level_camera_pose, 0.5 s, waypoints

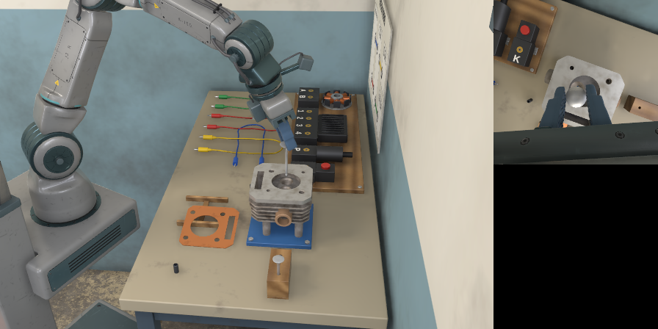R 64 570 1000, 32 94 10, 30 0 -95, 25. Base. Camera 1619, -2 53 85, 100 3 0
R516642500532594510530500405025 B500500500

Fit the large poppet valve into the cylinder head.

R516652500532594510530500405000
